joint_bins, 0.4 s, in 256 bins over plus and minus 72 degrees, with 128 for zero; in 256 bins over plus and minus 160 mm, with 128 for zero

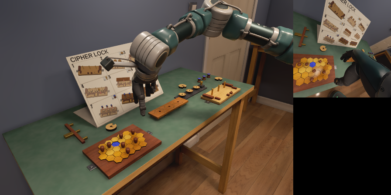R joints 112 14 -114 73 88 -104 130, 619 -91 154, 0 1 -100, 19 -98 -1, 67, tips 14 6 125, 24 88 125, 7 88 126, -10 40 66, -21 39 59. Torso joints 640. Base. Camera 583 483 461, 2 -90 -44, -100 -1 -3

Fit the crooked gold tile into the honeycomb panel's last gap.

done
